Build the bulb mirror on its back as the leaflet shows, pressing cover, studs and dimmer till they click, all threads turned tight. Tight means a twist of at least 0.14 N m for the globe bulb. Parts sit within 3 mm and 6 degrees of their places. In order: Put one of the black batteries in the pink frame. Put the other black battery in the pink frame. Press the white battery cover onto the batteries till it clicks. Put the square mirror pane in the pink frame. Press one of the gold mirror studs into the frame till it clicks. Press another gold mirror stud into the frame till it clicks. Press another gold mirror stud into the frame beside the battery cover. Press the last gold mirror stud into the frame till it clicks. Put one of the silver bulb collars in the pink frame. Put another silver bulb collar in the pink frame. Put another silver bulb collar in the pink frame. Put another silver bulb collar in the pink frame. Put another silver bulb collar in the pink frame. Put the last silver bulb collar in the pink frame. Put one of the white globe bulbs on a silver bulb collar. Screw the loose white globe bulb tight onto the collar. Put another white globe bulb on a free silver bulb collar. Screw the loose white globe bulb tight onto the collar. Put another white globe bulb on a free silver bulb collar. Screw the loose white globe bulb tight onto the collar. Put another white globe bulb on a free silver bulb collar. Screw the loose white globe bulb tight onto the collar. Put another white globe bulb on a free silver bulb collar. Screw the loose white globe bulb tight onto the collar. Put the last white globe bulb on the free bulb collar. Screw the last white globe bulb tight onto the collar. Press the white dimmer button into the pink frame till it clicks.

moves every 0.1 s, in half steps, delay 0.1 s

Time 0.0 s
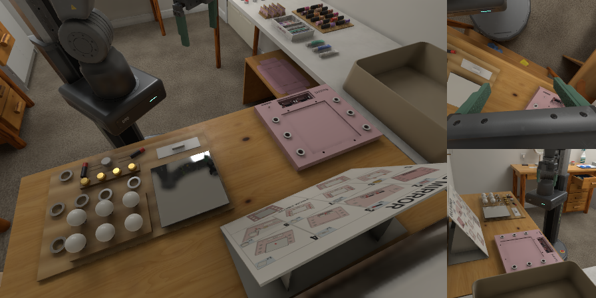C553 R478570400500600500557500582110e400463408

hold
B500503497
B501511489
B502522477
R503500503 B502534466
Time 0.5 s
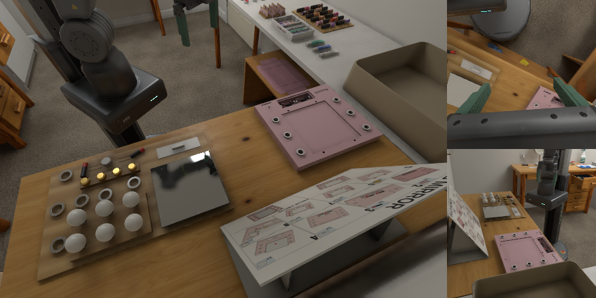C553 R479570400500600500559500581110e401463409

B503543456
B505551448
B506557442
B506561438
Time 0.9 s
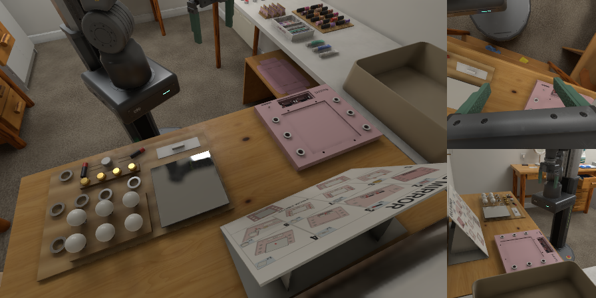C553 R490570402500600500570500572110e412463420

B507564434
B507564433
B507563435
B506560439
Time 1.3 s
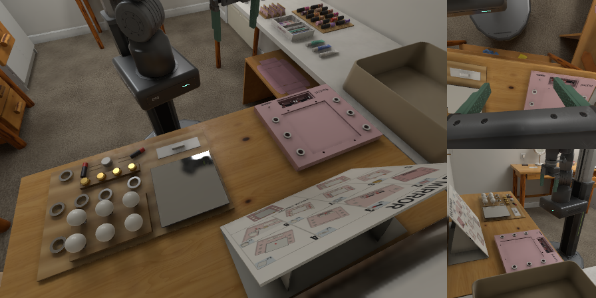C553 R505570402500600500583500556110e432463435

B506555443
B505548450
B503540459
B502530469
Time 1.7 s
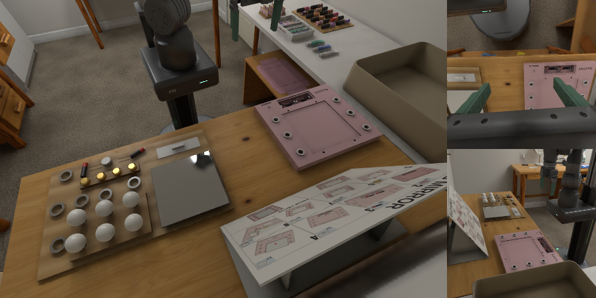C553 R517570399500600500591500541110e451463445

B501520479
B501509491
hold
hold
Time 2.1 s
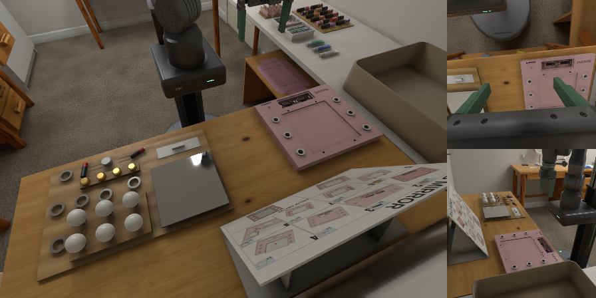C553 R520570398500600500593500537110e459463448

hold
hold
hold
hold
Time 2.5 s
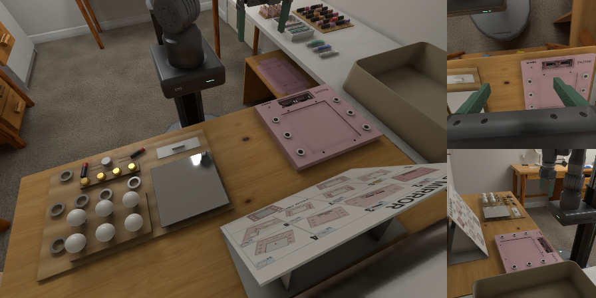C553 R520570398500600500593500537110e459463447

R484500490
R465500477
R447500465
R429500454
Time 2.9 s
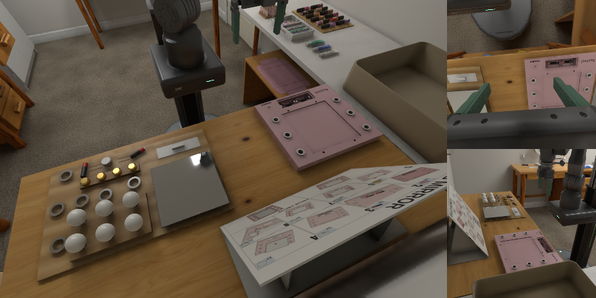C553 R515570395500600500593500537110e458463448

R412498442
R400498434500502500460
R395500432499502502460
R393500429499500502460
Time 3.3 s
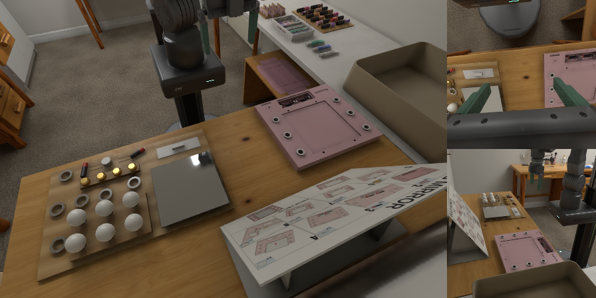C553 R495570382501600501593499536109e455463449

R393500429499500502460
R391500429497502501460
R391500429497502501460
R393500429
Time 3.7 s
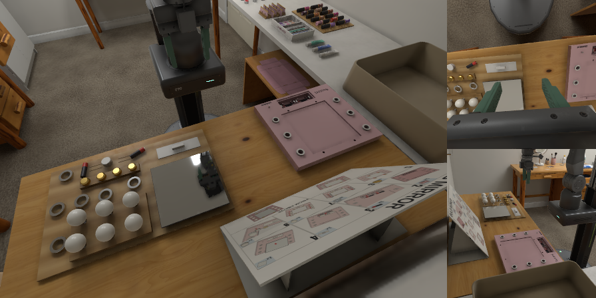C553 R472570367501600500594499535070e457463445

R393500429
R391500429
R391500429
R393500429
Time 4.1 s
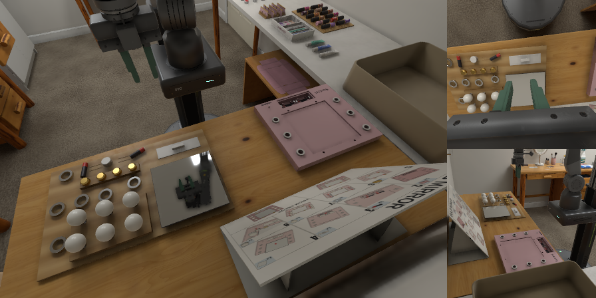C553 R448570351501600500594499535030e458464432

R393498429499502504500
R393500429
R395506430
R397516430
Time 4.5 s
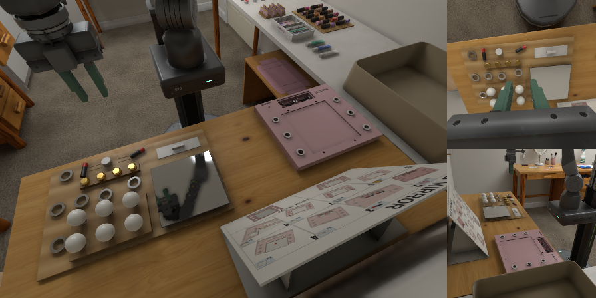C553 R425571336500600500594500534030e452468416

R400530434
R406542440
R424546450
R442544461
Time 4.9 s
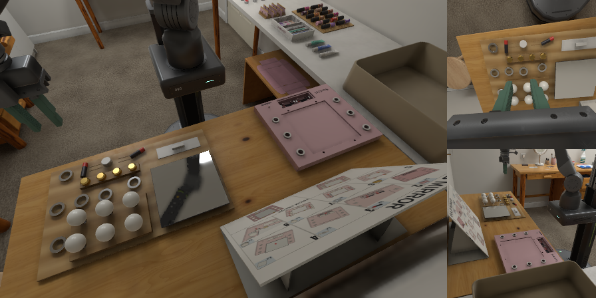C553 R403578322500600500594500534030e442476398

R460534474
R476524485
R489510494
R498502499
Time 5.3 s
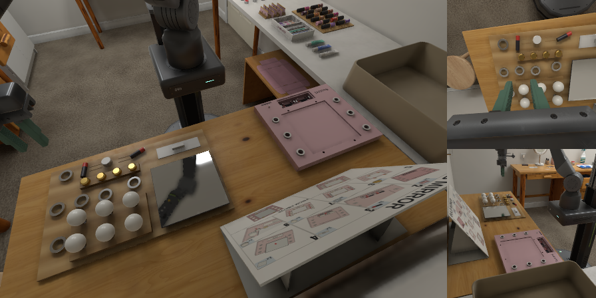C553 R395585317500600500594500534030e436483389

hold
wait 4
R502496505
hold
hold
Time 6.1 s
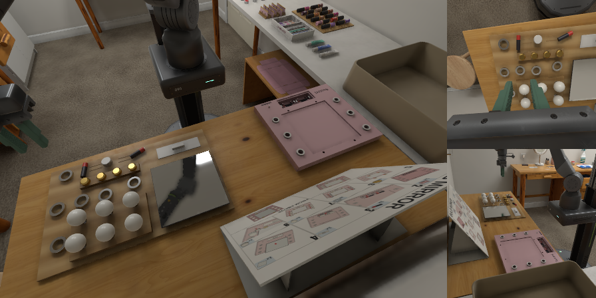C553 R395585317500600500594500534030e436483389

hold
R494498517500504500500
R486500535500508500500
R475510553500512500500
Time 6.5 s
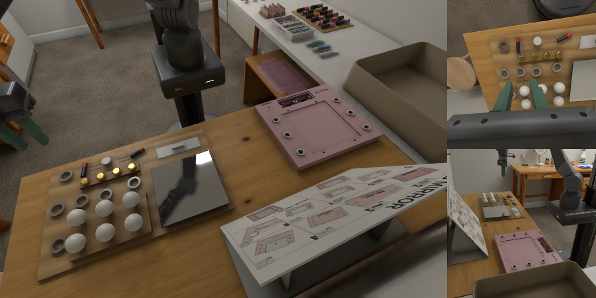C553 R394585319500600500595500532030e436483390

R471528560500512500500
R477562549500510500500
R484594533500508500500
R495612515
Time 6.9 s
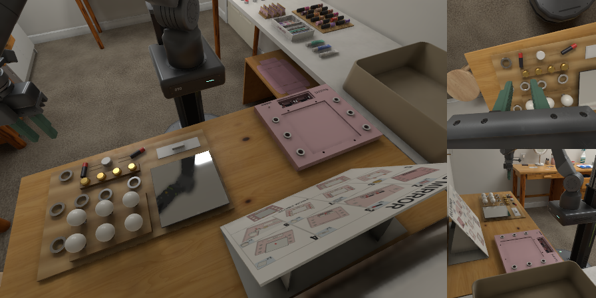C553 R389596330500600500597500525030e433482392

R500610506
R501594503
R501576503
R501554503
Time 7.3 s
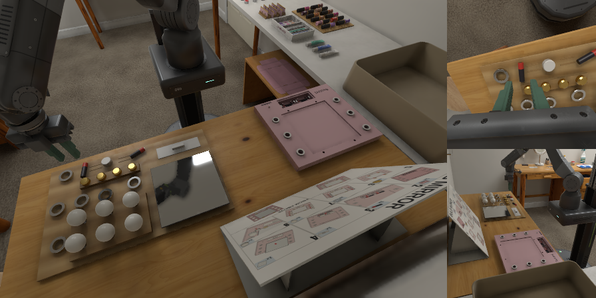C553 R388618331500600500597500524030e427491382

R501534503
R501514503
hold
hold
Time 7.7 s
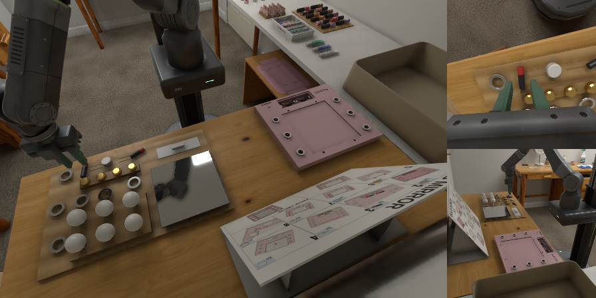C553 R388625331500600500597500524030e426495378

R501514503
R500532500
R500540500
R502538501500502500500
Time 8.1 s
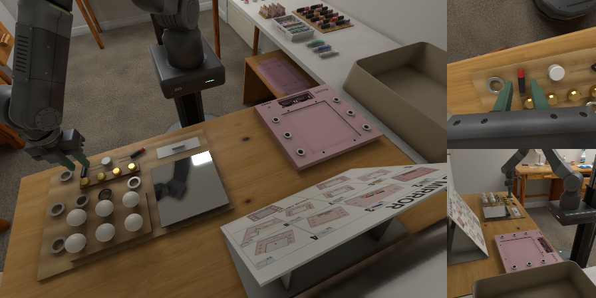C553 R388630331500600500597500524030e425497376

R501524503
R501508503
R501500503
hold
R500500500500500500470
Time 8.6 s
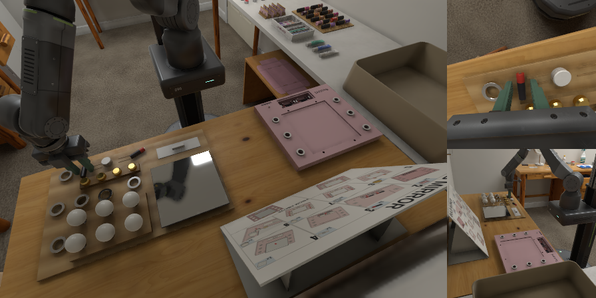C553 R388635331500600500597500523030e424501373

hold
hold
hold
hold
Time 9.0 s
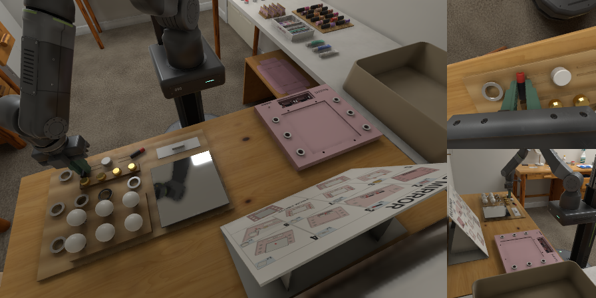C553 R388635331500600500597500523012e424501373

R501500503
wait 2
R501482503
R503462503
R516442510500496500500
R535434516500490500500
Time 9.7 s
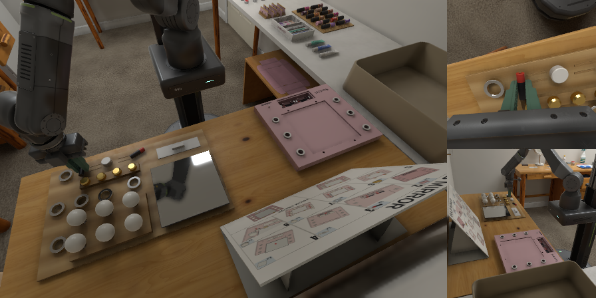C553 R388631331500600500597500523012e425499375

R568446530500480500500
R598466542500470500500
R611476547500466500500
R613482547500466500500
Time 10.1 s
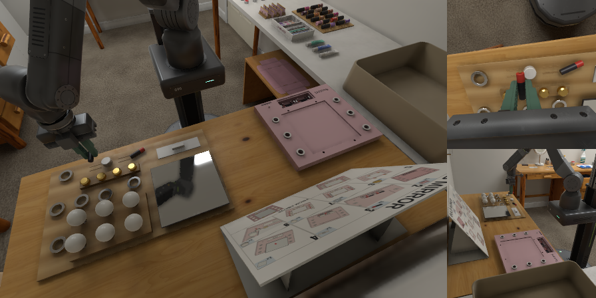C553 R402620337500600500593500537012e435488383

R614488550501466498500
R614492550501464498500
R615494548500464500500
R616496549500464500500
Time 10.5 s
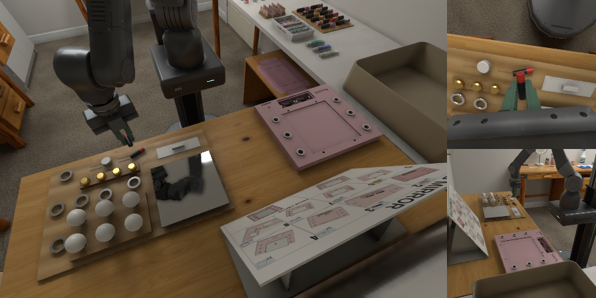C553 R427617347500600500580500560012e449480391

R616498549501464498500
R615500548501464498500
R615500548501464498500
R615500548501464498500
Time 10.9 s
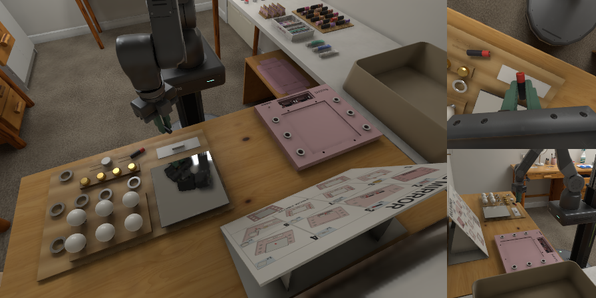C553 R453617357499600500560501580012e464476398

R615498548501464498500
R616498549499464497500
R616500549501464498500
R615500546501464498500
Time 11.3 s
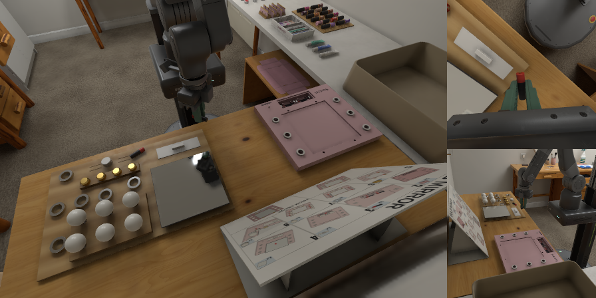C553 R478617368499600500536501593012e477474406

R615500546501464498500
R615500548501464498500
R617500547501464498500
R617500547501464498500
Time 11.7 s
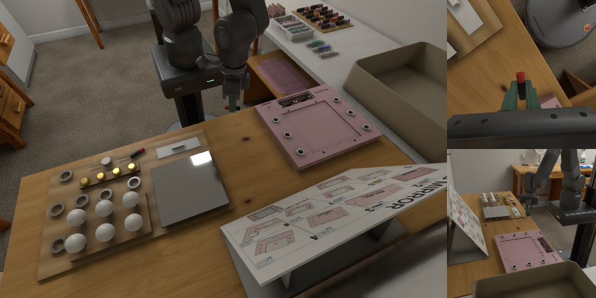C553 R504617378499600499509501600012e490474415

R615500546501464498500
R615498546501464498500
R613500546503466499500
R610506544502468501500
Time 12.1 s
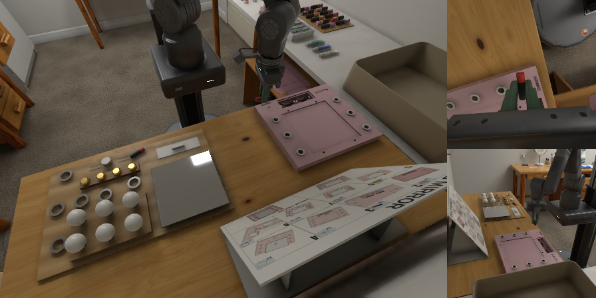C553 R529617388500600499481501598012e502477423

R593516537500476500500
R571524529501488498500
R547526518501496498500
R528520510501498498500
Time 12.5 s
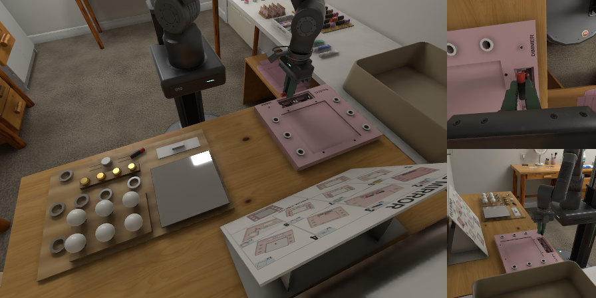C553 R550620396499600500464500593012e513482427

R513510505
hold
hold
hold
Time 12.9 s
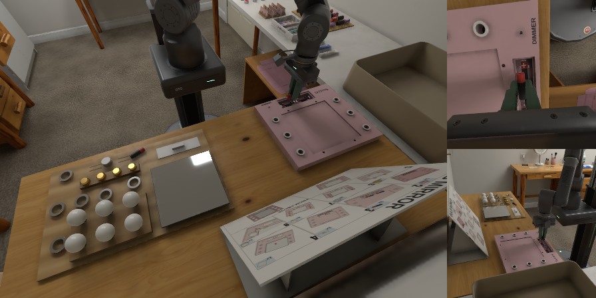C553 R554623398500600500463500593012e517485428

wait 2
R494500500
hold
R496498499
hold
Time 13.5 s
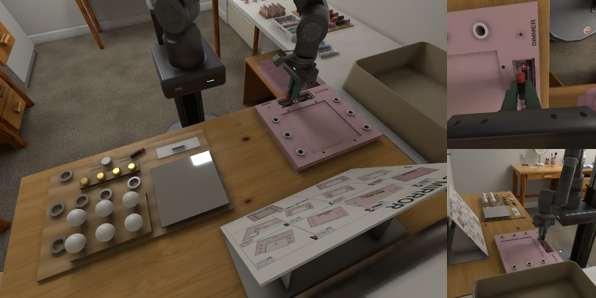C553 R553623397500600500463500593012e517485427

hold
R492502506
R485508512500498500500
R490516509
R495524502
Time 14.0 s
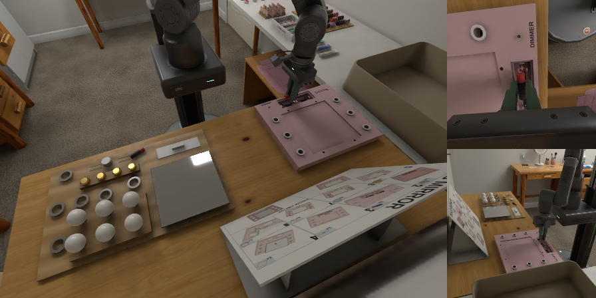C553 R552624399500600500463500593012e517485428

R498528499
R497528501
R497522501
R497516501
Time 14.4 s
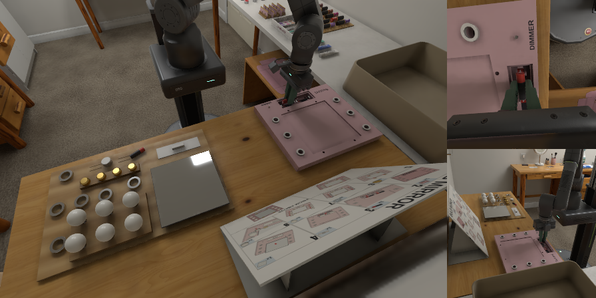C553 R551630399500600500462500593012e522488426

R502508501
R504502501
R501502503
R499506502
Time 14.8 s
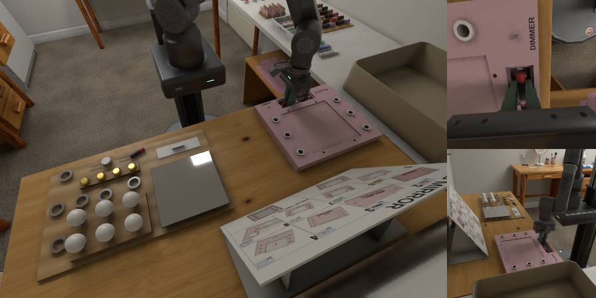C553 R552633399500600500462500593012e523490426

R498510499
R496512499
R496514499
R496514501
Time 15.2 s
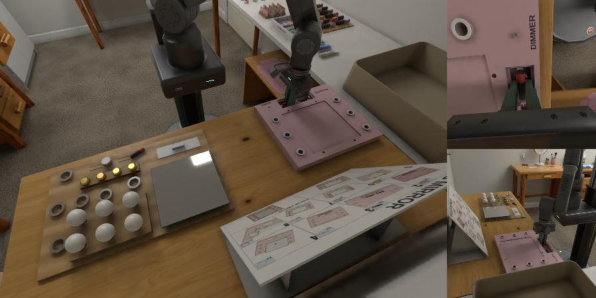C553 R552634399500600500462500593012e524491426

R496514501
R497514501
hold
hold
hold
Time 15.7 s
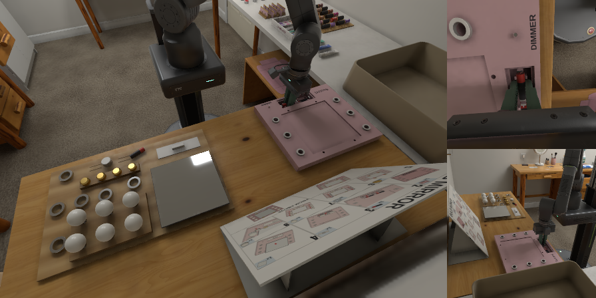C553 R552635399500600500462500593012e525491425

R496508501
R496502501500500500510
R496502501500500500503
R496500501
R497496501
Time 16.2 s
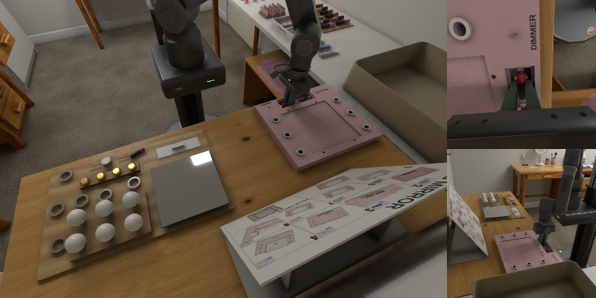C553 R552635399500600500462500593015e525491426

R497490501
R497482501
R497474501
R496464499
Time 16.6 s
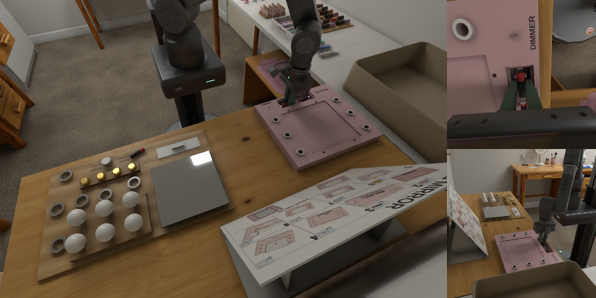C553 R552632399500600500462500593015e524490426

R492456497500502500515
R475444491500514500500
R455436482500528500500
R424444467500548500500
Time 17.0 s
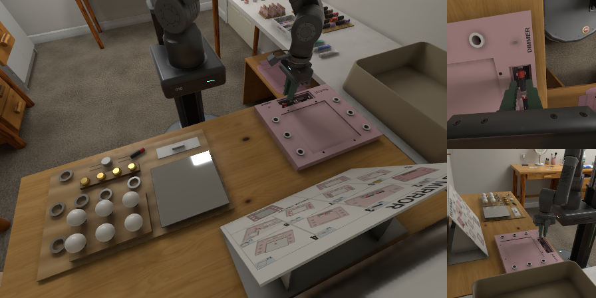C553 R548622398500600500469500595026e516484428

R398458458500564500500
R389470453500570500500
R391476454500572500500
R395484455499572502500
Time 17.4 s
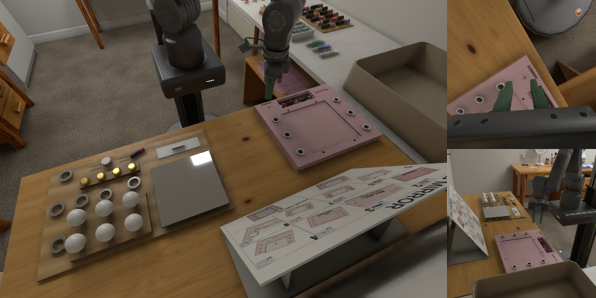C553 R527613389501600500517500599030e499475425

R398492458499572502500
R400498459499572502500
R402500460499572502500
R402500458500572500500
